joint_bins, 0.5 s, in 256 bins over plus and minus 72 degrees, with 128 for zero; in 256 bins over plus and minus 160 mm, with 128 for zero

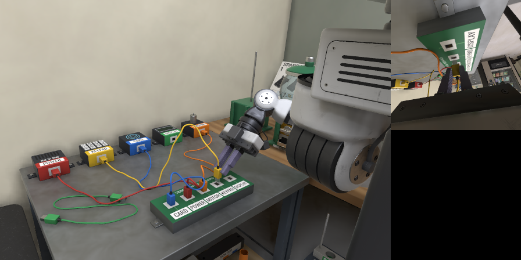R joints 102 69 -85 130 116 -85 -60, 532 -62 924, 0 70 -71, -100 -1 0, 18. Torso joints 631. Base. Camera 75 409 1286, 72 -59 -36, -62 -78 3

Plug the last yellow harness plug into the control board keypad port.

129 126 125 128 124 129 127 0 128 128 128 128
